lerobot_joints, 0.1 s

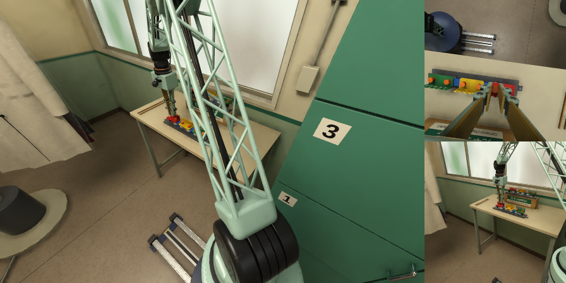R joints 27 39 92 -1 50 -116, 762 -384 124, -2 -1 -100, 100 -1 -2, 18. Torso joints 80. Base. Camera 31 144 665, 45 -58 -68, -79 -61 0
{"j1.pos": 27.4, "j2.pos": 39.1, "j3.pos": 91.6, "j4.pos": -1.0, "j5.pos": 50.0, "j6.pos": -116.4, "grip.pos": 10, "t1.pos": 80.0, "forward.pos": 0.0, "left.pos": 0.0, "turn_left.pos": 0.0}

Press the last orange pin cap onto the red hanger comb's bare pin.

{"j1.pos": 26.4, "j2.pos": 42.0, "j3.pos": 86.2, "j4.pos": 0.1, "j5.pos": 51.8, "j6.pos": -116.2, "grip.pos": 4, "t1.pos": 80.0, "forward.pos": 0.0, "left.pos": 0.1, "turn_left.pos": 0.0}
